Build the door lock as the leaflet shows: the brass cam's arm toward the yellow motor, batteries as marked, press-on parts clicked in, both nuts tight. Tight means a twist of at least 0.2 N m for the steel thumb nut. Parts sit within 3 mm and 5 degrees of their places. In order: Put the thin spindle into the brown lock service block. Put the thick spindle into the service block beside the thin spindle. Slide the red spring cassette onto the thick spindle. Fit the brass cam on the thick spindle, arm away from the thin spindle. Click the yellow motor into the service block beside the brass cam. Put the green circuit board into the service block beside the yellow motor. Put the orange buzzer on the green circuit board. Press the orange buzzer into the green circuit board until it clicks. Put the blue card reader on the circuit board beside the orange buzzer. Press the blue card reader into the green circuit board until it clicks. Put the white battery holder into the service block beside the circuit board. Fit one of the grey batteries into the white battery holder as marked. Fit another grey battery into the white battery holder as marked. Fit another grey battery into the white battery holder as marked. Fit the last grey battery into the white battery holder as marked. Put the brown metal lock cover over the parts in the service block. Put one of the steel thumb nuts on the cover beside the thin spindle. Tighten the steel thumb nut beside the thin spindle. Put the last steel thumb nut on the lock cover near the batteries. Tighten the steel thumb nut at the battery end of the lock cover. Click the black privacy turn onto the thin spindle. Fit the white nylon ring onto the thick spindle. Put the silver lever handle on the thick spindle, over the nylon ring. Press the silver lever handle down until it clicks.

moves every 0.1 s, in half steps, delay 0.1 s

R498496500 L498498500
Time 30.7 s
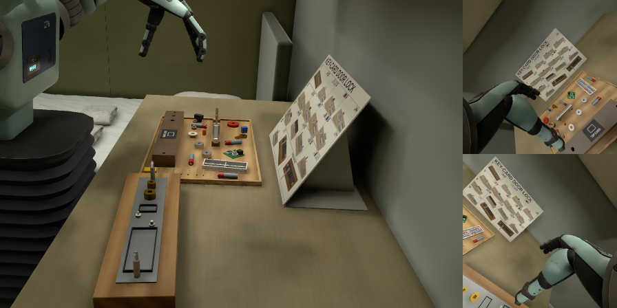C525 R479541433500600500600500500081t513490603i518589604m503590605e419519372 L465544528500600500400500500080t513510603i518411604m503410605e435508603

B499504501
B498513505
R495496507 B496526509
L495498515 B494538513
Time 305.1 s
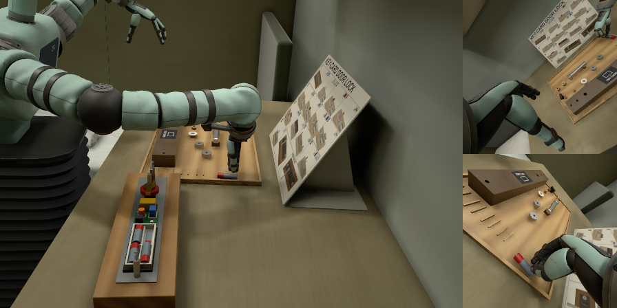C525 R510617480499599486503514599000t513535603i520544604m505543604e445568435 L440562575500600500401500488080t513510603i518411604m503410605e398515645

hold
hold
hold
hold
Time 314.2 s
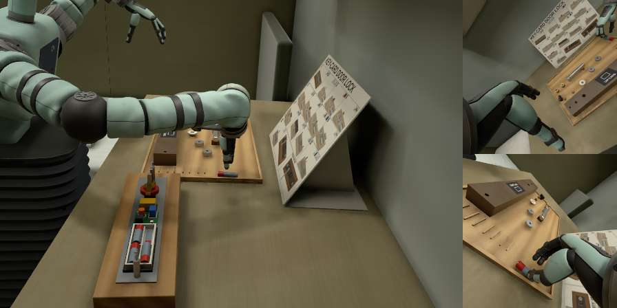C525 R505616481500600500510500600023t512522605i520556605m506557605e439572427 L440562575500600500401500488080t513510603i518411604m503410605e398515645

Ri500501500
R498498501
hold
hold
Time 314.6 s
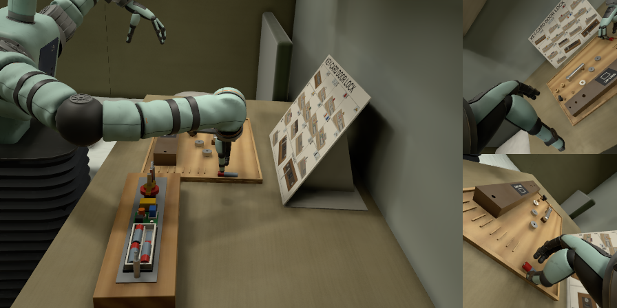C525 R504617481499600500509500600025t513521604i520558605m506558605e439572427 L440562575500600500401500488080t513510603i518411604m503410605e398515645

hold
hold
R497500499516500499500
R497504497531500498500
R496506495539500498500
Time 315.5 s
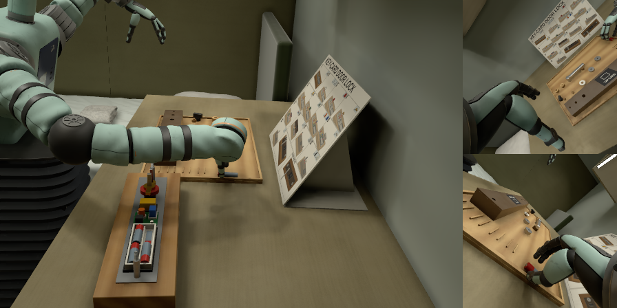C525 R504621481500595532509469595024t513522604i520558605m506558605e435581425 L440562575500600500401500488080t513510603i518411604m503410605e398515645

R497516503500500500500
R499516504t500497501
Rt501496501
hold
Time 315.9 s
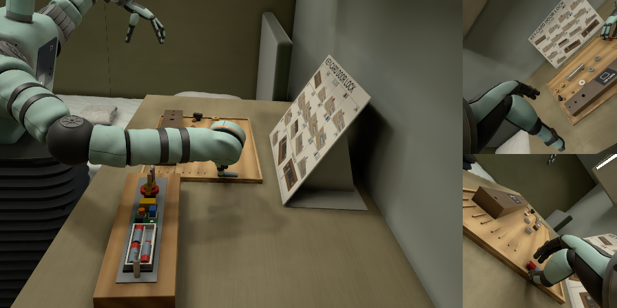C525 R504621480501595531509469595022t512524603i520558605m506558605e435582425 L440562575500600500401500488080t513510603i518411604m503410605e398515644

R498516507t501495502
Rt500494502
Rt500493502
Rt501493502
Rt501492502
Rt501492502
Rt501491502
Rt501493501i500498500m500498500
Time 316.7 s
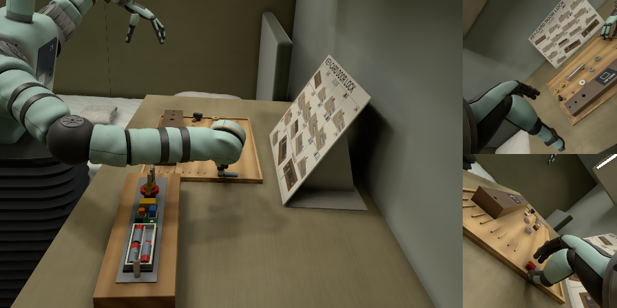C525 R504621481501595531509469595023t512523604i520558605m506558605e435581425 L440562575500600500401500488080t513510603i518411604m503410605e398515645

Rt500496501i500496500m500495500
Rt500497501i500496500
Ri500496500m500495500
Ri500496500m500495500
Ri500495500m500495500
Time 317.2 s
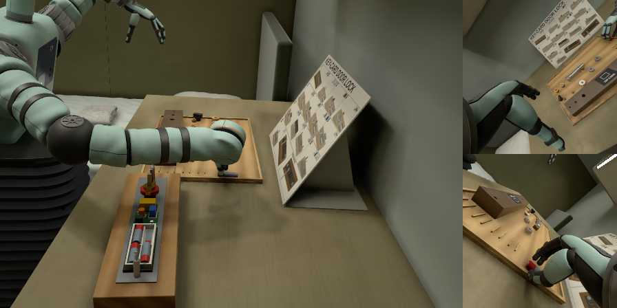C525 R504621480501595531509469595016t512524603i520552605m506552605e435582425 L440562575500600500401500488080t513510603i518411604m503410605e398515644

Ri500495500m500495500
Ri500495500m500495500
Ri500495500m500495500
Ri500495500m499500500
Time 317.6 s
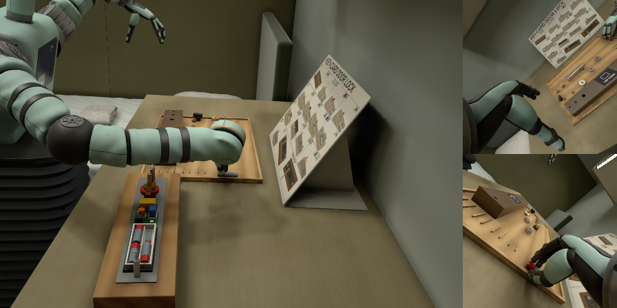C525 R504621481501595531509469595011t512523604i520547606m506547606e435582425 L440562575500600500401500488080t513510603i518411604m503410605e398515645

Rt500499501m499499500
Rt501503500i499498499m499497499
Rt501505499i499498498m500496498
Rt501506499i499497498m500495498
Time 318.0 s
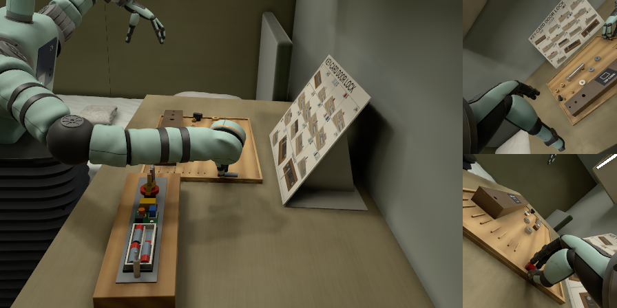C525 R504621480501595531509469595008t512524603i520544605m505546605e435582425 L440562575500600500401500488080t513510603i518411604m503410605e398515645

Ri500498499
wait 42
Rt501503500
hold
hold
Rt502503500
hold
Rt502502500
hold
hold
hold
R497500505
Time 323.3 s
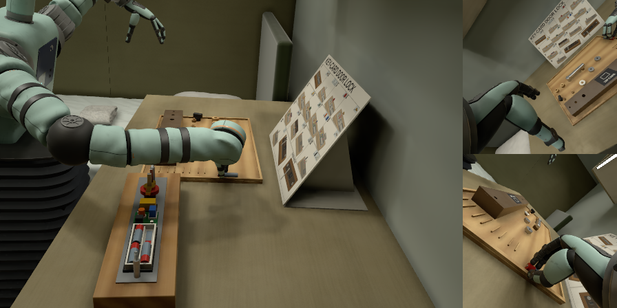C525 R504621481501595531508469595007t513524603i520542604m505545605e435582425 L440562575500600500401500488080t513510603i518411604m503410605e398515645

R497486505t502501500
R497474505m500498499
R495468504
R494478502t499501500
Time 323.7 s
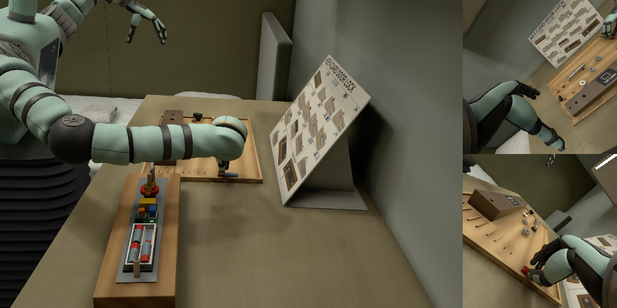C525 R504617481500595531509469595005t514524603i520542604m505542604e435580424 L441562575500600500401500488080t513510603i518411604m503410605e398515645

R496490501
Rm500499500
hold
hold
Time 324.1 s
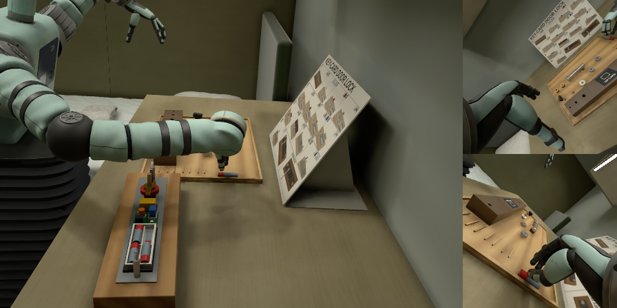C525 R504616481500595532509468595004t513525604i520542604m505541604e435579424 L440562575500600500401500488080t513510603i518411604m503410605e398515645

hold
hold
R498494501494498500500t499498501i500514502m500515502
R499492503485494499500t499496501i501516502m500517502
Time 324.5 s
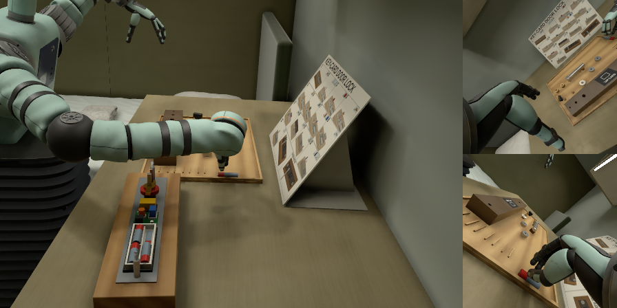C525 R504616481500595530508470595008t513524604i520545605m506544604e435579425 L440562575500600500401500488080t513510603i518411604m503410605e398515645

R499494504468490498500i500513501m500514501
R497498505453488499500
R497498505451490499500t500499500
R499500504458490499500
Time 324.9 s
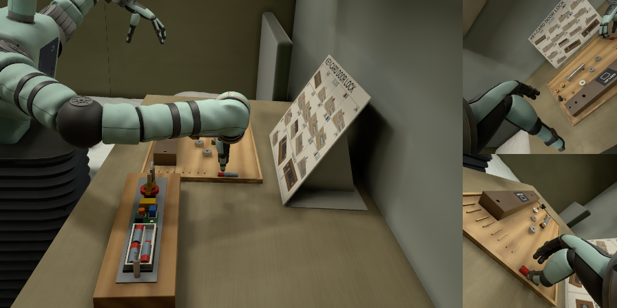C525 R504616481500600500500500600024t512521605i520557606m506558605e440571428 L440562575500600500401500488080t513510603i518411604m503410605e398515644

R499502504470492499500
R497504503485494499500
R496502501
R497500499498500501500
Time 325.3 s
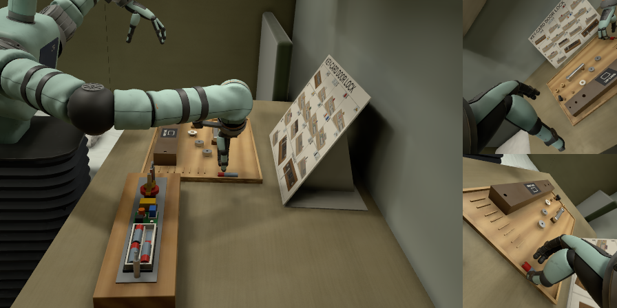C525 R504617481501599486495514599024t513521604i520558606m506558605e443568431 L440562575500600500401500488080t513510603i518411604m503410605e398515644

hold
hold
hold
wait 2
R496510501
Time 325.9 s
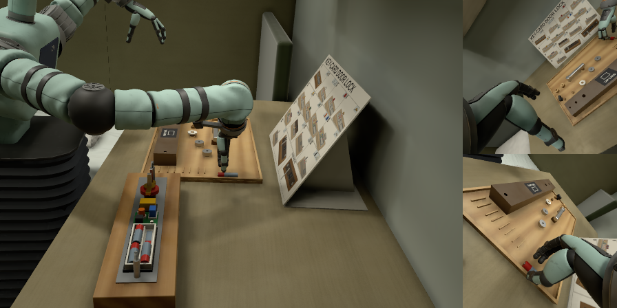C525 R504617481500599486496514599024t513521604i520558606m506558605e443568432 L440562575500600500401500488080t513510603i518411604m503410605e398515645

R494524502502500499500
R496522501
R498514501
hold
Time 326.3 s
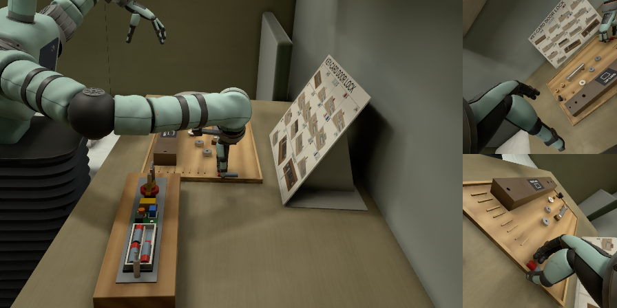C525 R504622481500599486496514599024t513521604i520558606m506558605e442570432 L440562575500600500401500488080t513510603i518411604m503410605e398515645

R496500501
Ri500501500
hold
hold
Ri501502500
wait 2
Rt500505500i500497500m500495500
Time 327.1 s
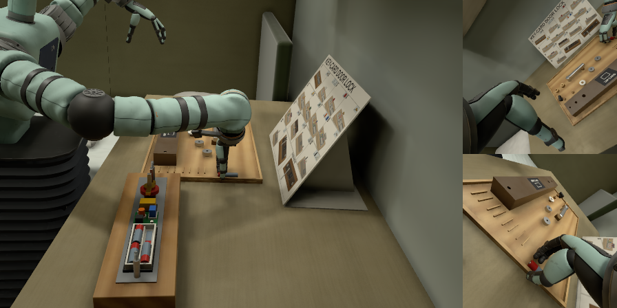C525 R504623481500599487496513599024t513521604i520558605m506558605e442571431 L440562575500600500401500488080t513510603i518411604m503410605e398515645

hold
Rt500505500i500496500m500495500
Rt500499500i500496500m500495500
Ri500496500m500495500
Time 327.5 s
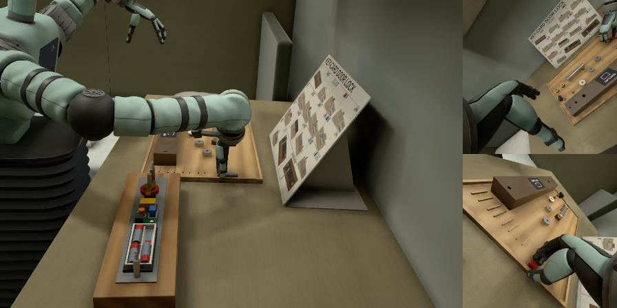C525 R504623481500599486496514599016t512524605i520554605m506552605e442571431 L440562575500600500401500488080t513510603i518411604m503410605e398515645

Ri500496500m500495500
Ri500496500m500500499
Ri500496500m500501500
Ri500496500
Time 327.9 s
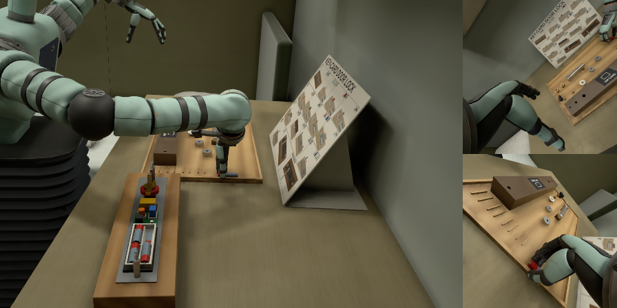C525 R504623481500599486496514599015t512523605i520549605m506550605e442571432 L440562575500600500401500488080t513510603i518411604m503410605e398515645

Rt500505499i499499499m500497499
Rt501510498i499497499m499495498
Rt501514496i499495498m499493497
hold
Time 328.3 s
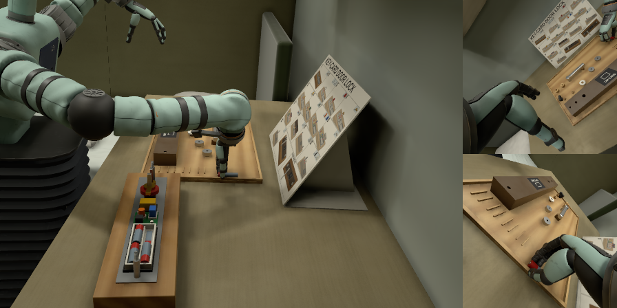C525 R504623481500599486496514599010t513527604i520549605m505549605e442571431 L440562575500600500401500488080t513510603i518411604m503410605e398515645

Rt501512497i499493498m500493498
hold
Rm500493497
hold
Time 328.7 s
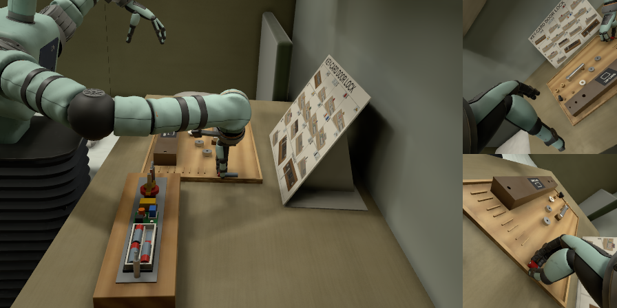C525 R504623481500599486496514599009t513527604i520548605m506548605e442571432 L440562575500600500401500488080t513510603i518411604m503410605e398515645

hold
Rt502512496
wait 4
Rt501512496
hold
hold
hold
R497484499
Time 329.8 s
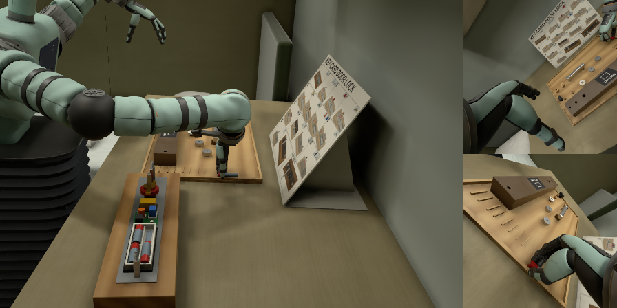C525 R504623481500599486496514599009t513527604i520548605m506548605e442571432 L440562575500600500401500488080t513510603i518411604m503410605e398515645

R497470499
R497464499
R497470499t501504498
R498480501t501503499
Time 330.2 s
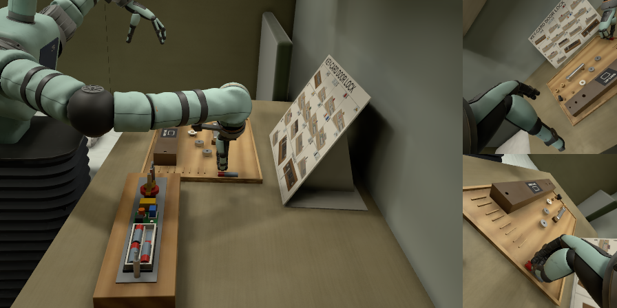C525 R504617481500599486496514599000t514536601i519544604m505543603e442568431 L440562575500600500401500488080t513510603i518411604m503410605e398515644

hold
hold
hold
hold
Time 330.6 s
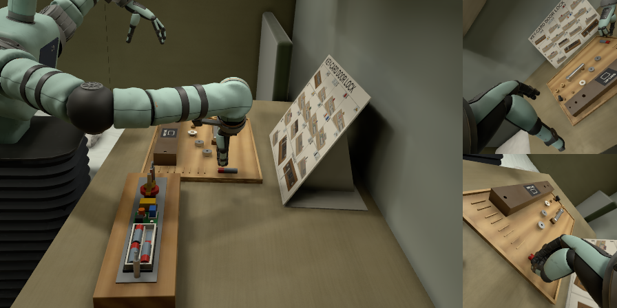C525 R504616481500599486496514599000t514536601i519544604m505543603e442567431 L440562575500600500401500488080t513510603i518411604m503410605e398515645

hold
hold
hold
R498496501
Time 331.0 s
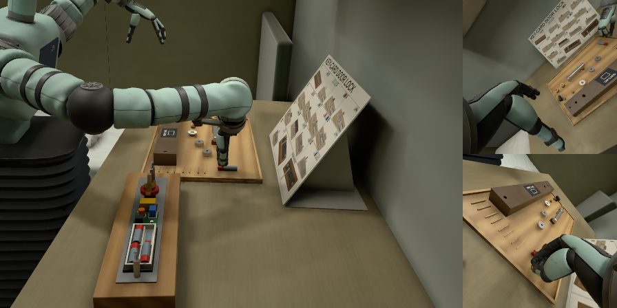C525 R504616481500599486496514599000t514536601i519544604m505543603e442567431 L440562575500600500401500488080t513510603i518411604m503410605e398515645

hold
hold
hold
R504488511502500499500t499488503i501511501m500512502
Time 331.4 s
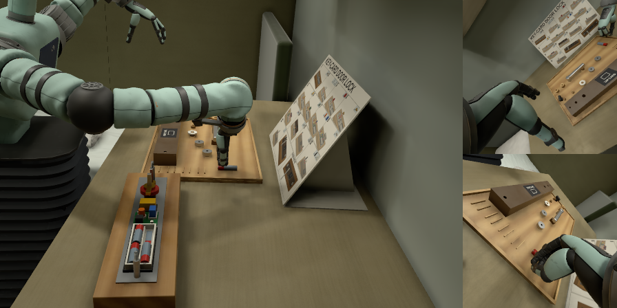C525 R504616481500599486496514599000t514536601i519544604m505543603e443567431 L440562575500600500401500488080t513510603i518411604m503410605e398515645

R512482523506500500500t499484503i502514501m500515502
R520490535515500501500i500512501m500513502
R525504542521500501500
R518514534515500499500
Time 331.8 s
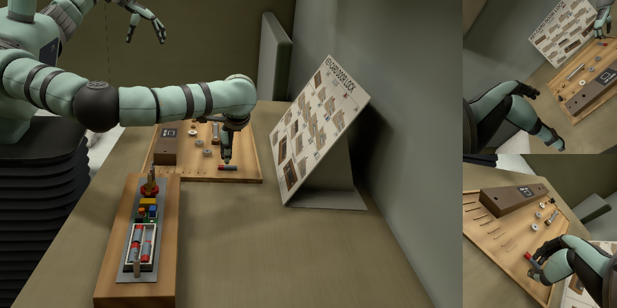C525 R507614487499600495495505600022t513522604i520557605m505557605e446569437 L440562575500600500401500488080t513510603i518411604m503410605e398515645

R509514520506500498500t500499500
R501506510
R499500503502500499500
hold
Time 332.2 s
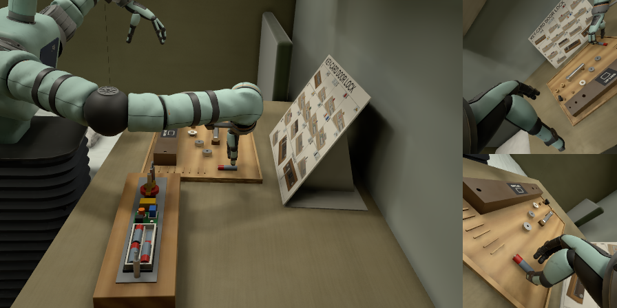C525 R510617491500600499495501600025t513520604i520558605m505558605e447571439 L440562575500600500401500488080t513510603i518411604m503410605e398515644

hold
hold
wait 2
R496506501
R496514501497502499500
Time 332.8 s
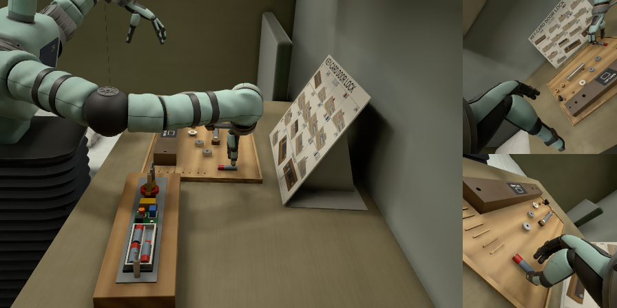C525 R510618491500600500495500600025t513520604i520558605m505558605e447572439 L440562575500600500401500488080t513510603i518411604m503410605e398515645

R497518499
R497518499
R498512501
R498506501
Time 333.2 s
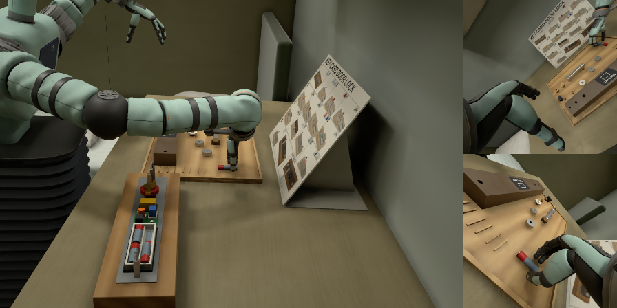C525 R510622491500600499496501600025t513520604i520558605m505558605e447574440 L440562575500600500401500488080t513510603i518411604m503410605e398515645

R496502501
R496500501
hold
hold
hold
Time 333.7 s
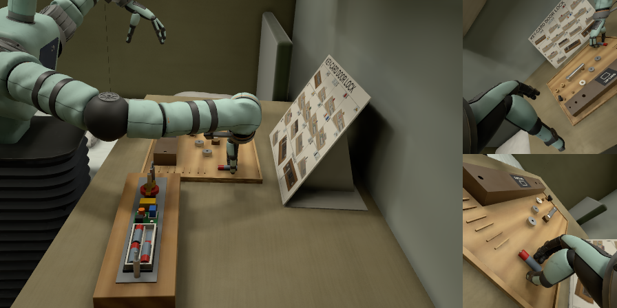C525 R510623491500600499496501600025t513520604i520558605m505558605e447574440 L440562575500600500401500488080t513510603i518411604m503410605e398515645

hold
Ri501501500
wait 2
Rt500504500i500496500m500496500
hold
Rt500504500m500496500
Rt500504500i500496500m500496500
Ri500496500m500496500
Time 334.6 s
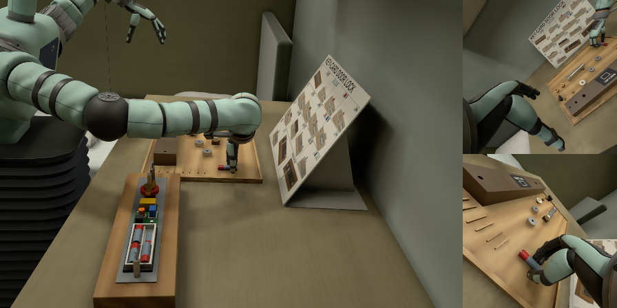C525 R510623491500600499496501600017t513524604i520554605m505554605e447574440 L440562575500600500401500488080t513510603i518411604m503410605e398515645

Rt500504500i500496500m500495500
Rt500504500i500495500m500495500
Rt500499500i500495500m500501500
Rt500502499i499499499m500499499
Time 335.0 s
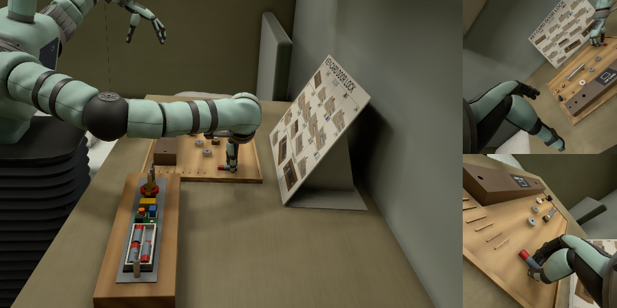C525 R510623491500600499496501600011t513526605i521550606m505550606e447574440 L440562575500600500401500488080t513510603i518411604m503410605e398515645

Rt500508498i499498499m500497499
Rt501514496i499496498m500494498
Rt501514495i499495498m500494497
Rt501513496i499494498m499493497
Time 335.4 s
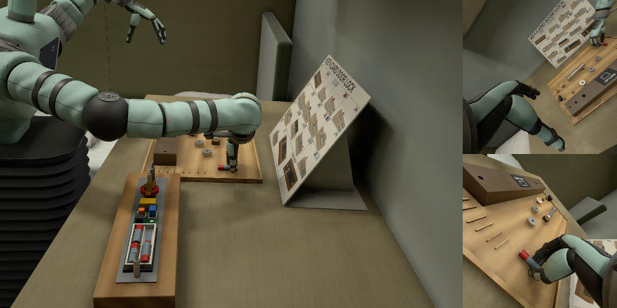C525 R510623491500600499496501600009t513528604i520550605m506550605e447574440 L440562575500600500401500488080t513510603i518411604m503410605e398515645

hold
hold
hold
Rt502513496
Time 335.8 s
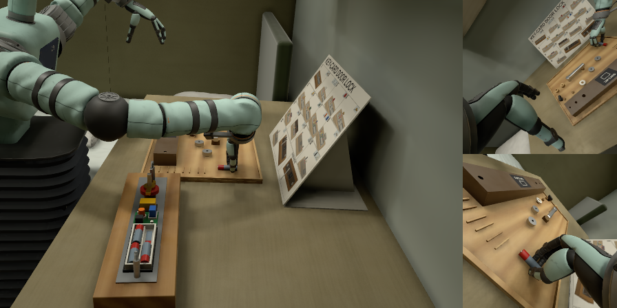C525 R510623491500600499496501600009t513528604i520550605m505549605e447574440 L440562575500600500401500488080t513510603i518411604m503410605e398515645

hold
hold
hold
Rt501513496
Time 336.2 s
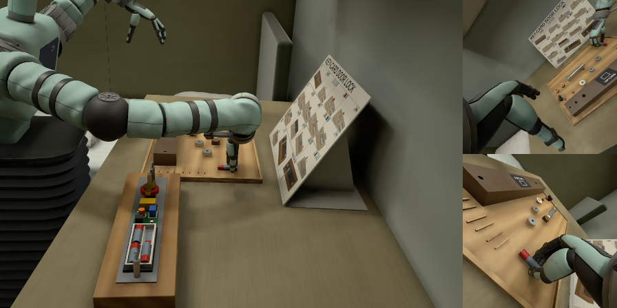C525 R510623491500600499496501600009t513528604i520550605m505549605e447574440 L440562575500600500401500488080t513510603i518411604m503410605e398515645

Rt500513496
hold
hold
hold
R498482501
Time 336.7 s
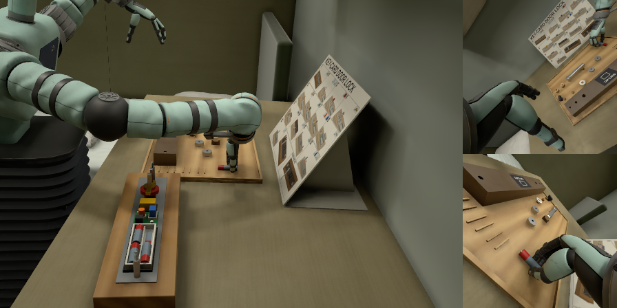C525 R510623491500600499496501600009t513528604i520550605m505549605e447574440 L440562575500600500401500488080t513510603i518411604m503410605e398515645

R498468501
R498464501
R496470501
R496480499
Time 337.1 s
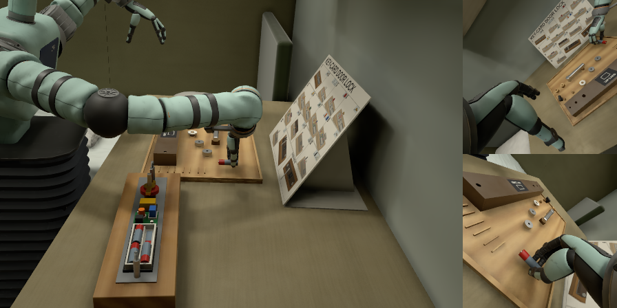C525 R510618491500600499496501600009t513528604i520550605m505550605e447571439 L440562575500600500401500488080t513510603i518411604m503410605e398515645

hold
R498496501
hold
hold
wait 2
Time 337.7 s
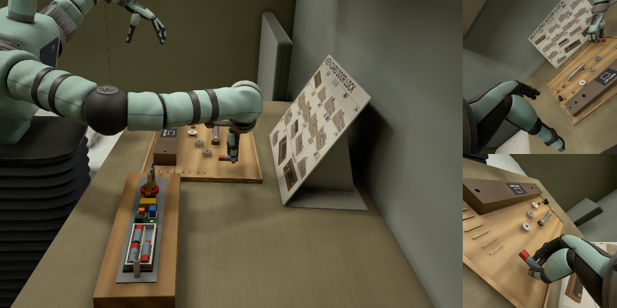C525 R510616491500600499496501600009t513528604i520550605m505550605e447571439 L440562575500600500401500488080t513510603i518411604m503410605e398515645

R490488482500494500500
R480478458502486499500
R467470433502474499500
R457466409502460499500
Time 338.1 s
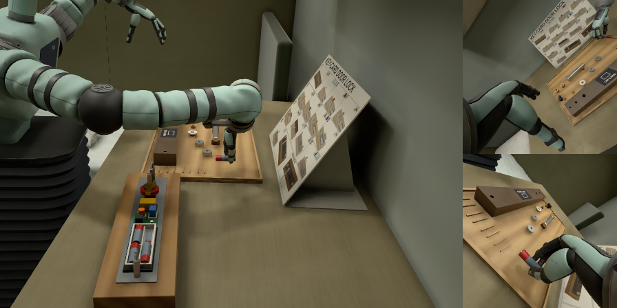C525 R506613482501600500485500599009t513528604i520550605m505550605e444568434 L440562575500600500401500488080t513510603i518411604m503410605e398515645

R453470396504446501500
R450476388506434500500
R450478386508428497500
R450478386508428497500
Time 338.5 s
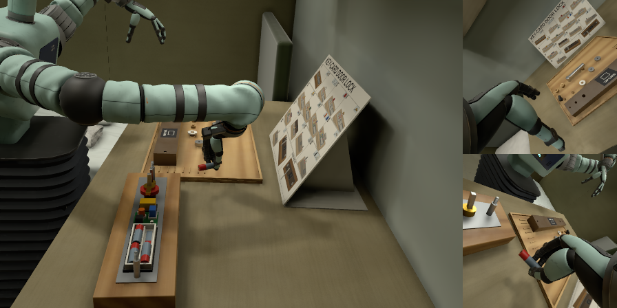C525 R496608458502600505442497581009t513528604i520550605m505550605e440560427 L440562575500600500401500488080t513510603i518411604m503410605e398515645

R448478387505428496500
R448478387506428494500
R448478387506428494500
R447480385506428492500
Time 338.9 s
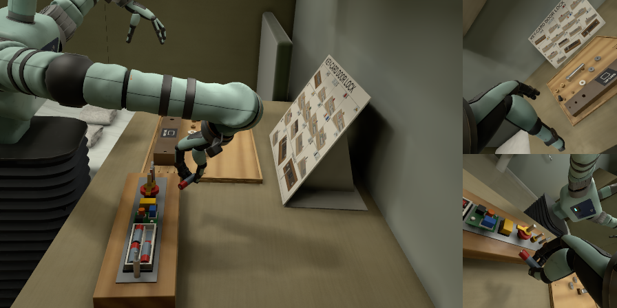C525 R485604433502599512408497539009t513528604i520550605m505550605e436550424 L440562575500600500401500488080t513510603i518411604m503410605e398515645

R449486390504434492500
R452494398502442493500
R460506410501456496500
R468516428500470500500
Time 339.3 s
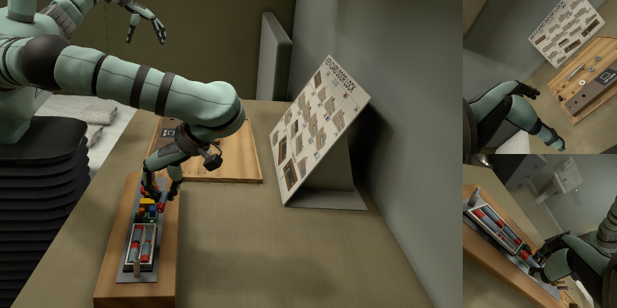C525 R476603411502599517400502498009t513528604i520550605m505550605e429544419 L440562575500600500401500488080t513510603i518411604m503410605e398515645

R477516451498480501500
R484510471497488499500
R490502489
R495496497
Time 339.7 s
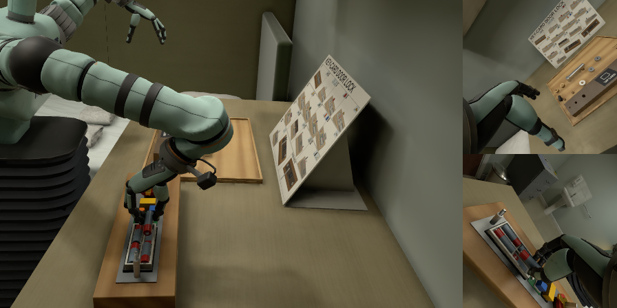C525 R472606403500599517401502488009t513528604i520550605m505550605e427545417 L440562575500600500401500488080t513510603i518411604m503410605e398515645

R498496501498500501500
R499496503
hold
hold
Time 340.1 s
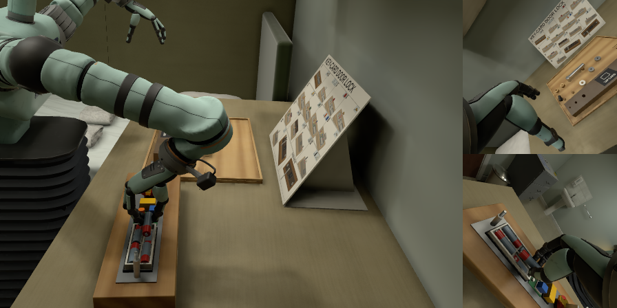C525 R473606403500599516401502488009t513528604i520550605m505550605e427545417 L440562575500600500401500488080t513510603i518411604m503410605e398515645

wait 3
R497504503501500497500
R497510503
R496510501501500497500
R499506503
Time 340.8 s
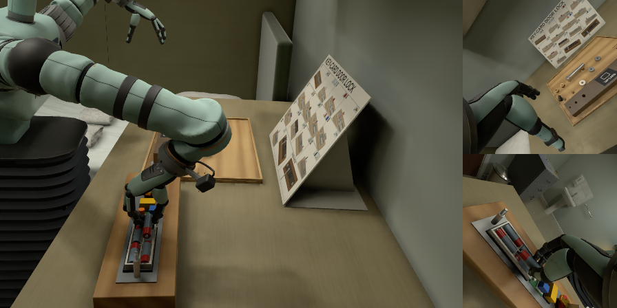C525 R473608403501599517401503488009t513528604i520550605m505550605e427546416 L440562575500600500401500488080t513510603i518411604m503410605e398515645

R498500501
hold
R496496501
hold
hold
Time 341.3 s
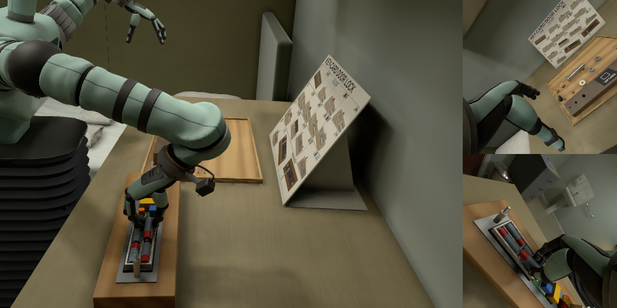C525 R473609403501599517401503488009t513528604i520550605m505550605e427546416 L440562575500600500401500488080t513510603i518411604m503410605e398515645

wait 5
Rt501510497i499496499m500495498
Rt500503499i500498499m500498499
Rt500499500i500501500m500501500
Rt500499500i500501500m500501500
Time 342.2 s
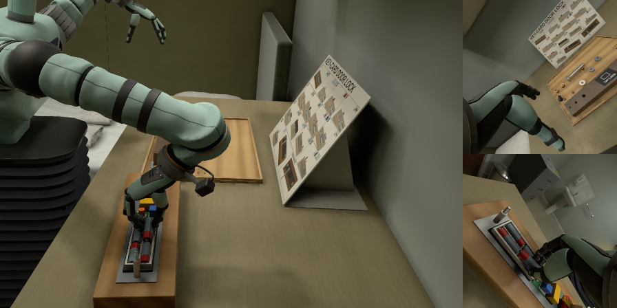C525 R473609403501599517401503488011t513527604i520551605m505550605e427546416 L440562575500600500401500488080t513510603i518411604m503410605e398515645

Rt500499500i500502500m500502500
Rt500498500i500503500m500502500
Rt500496500i500504500m500504500
Rt500497500i500504500
